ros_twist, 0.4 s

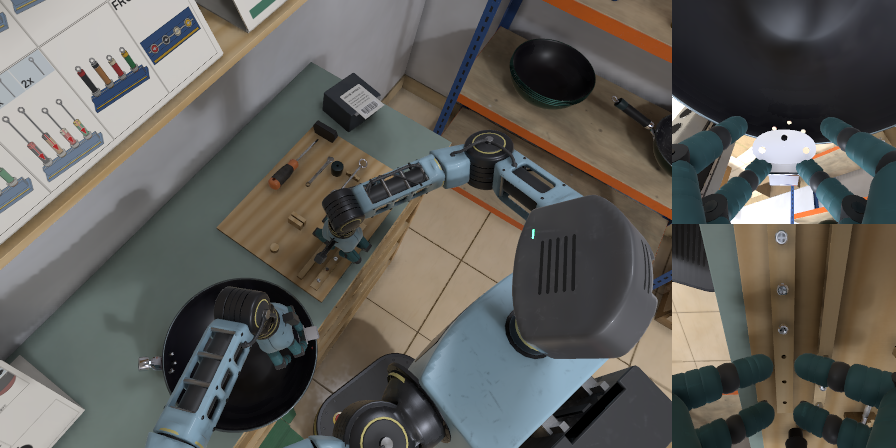R 427 -22 61, 5 -14 -99, 95 31 0, 12, tips 19 -14 109, 19 14 110, -19 14 109, -19 -14 109. L 298 210 145, -17 -30 -94, 93 -38 -5, 53, tips 18 34 131, 19 -35 131, -19 -18 134, -19 18 134. Base. Camera 105 348 1090, 32 -34 -88, -60 -80 9

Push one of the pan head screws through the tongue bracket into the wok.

right_twist: {linear: {x: 0.000, y: 0.000, z: 0.000}, angular: {x: 0.00, y: 0.00, z: 0.00}}
right_gripper: {position: 0.012}
right_thumb: {thumb_x: 0.000, thumb_y: 0.000, thumb_z: 0.000}
right_index: {index_x: 0.000, index_y: 0.000, index_z: 0.000}
right_middle: {middle_x: 0.000, middle_y: 0.000, middle_z: 0.000}
right_ring: {ring_x: 0.000, ring_y: 0.000, ring_z: 0.000}
left_twist: {linear: {x: -0.041, y: -0.073, z: -0.019}, angular: {x: 0.03, y: -0.11, z: -0.16}}
left_gripper: {position: 0.052}
left_thumb: {thumb_x: 0.000, thumb_y: 0.000, thumb_z: 0.000}
left_index: {index_x: 0.000, index_y: 0.000, index_z: 0.000}
left_middle: {middle_x: 0.000, middle_y: 0.000, middle_z: 0.000}
left_ring: {ring_x: 0.000, ring_y: 0.000, ring_z: 0.000}
cmd_vel: {linear: {x: 0.000, y: 0.000}, angular: {z: 0.000}}
